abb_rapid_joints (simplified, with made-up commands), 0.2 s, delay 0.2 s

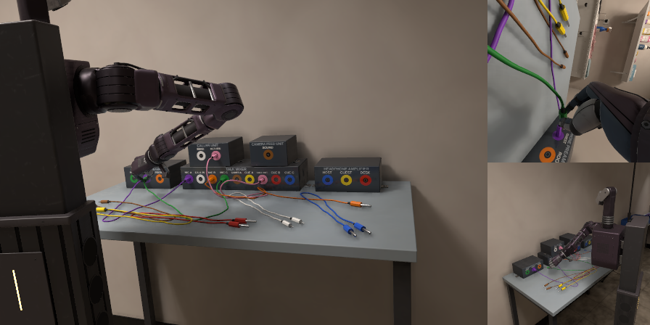R joints 78 48 -116 115 -10 -17 21, 482 -40 69, 76 16 -62, -21 98 1, 3, tips 13 28 104, 14 49 105, 5 38 53, -9 36 47, -18 35 43. Torso joints 646. Base. Camera -843 -547 363, 97 12 -19, 10 -99 -8
MoveAbsJ [78.5,47.8,-115.9,114.9,-9.5,-16.7,20.6], v10, fine, tool0;
g_MoveTo 2.6;
Set_thumb [12.7,28.4,104.1];
Set_index [13.9,49.3,104.9];
Set_middle [5.3,37.9,52.9];
Set_ring [-8.6,36.0,47.3];
Set_little [-18.3,35.4,43.1];
Set_torso [645.6];
Set_base [0.0,0.0,0.0];

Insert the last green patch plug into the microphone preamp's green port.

MoveAbsJ [75.3,25.5,-110.0,103.2,0.5,-41.5,25.0], v500, fine, tool0;
g_MoveTo 0.0;
Set_thumb [15.0,50.8,95.0];
Set_index [17.3,28.3,95.6];
Set_middle [5.3,38.0,52.9];
Set_ring [-8.8,35.4,46.9];
Set_little [-18.0,35.4,43.1];
Set_base [0.1,0.0,0.0];
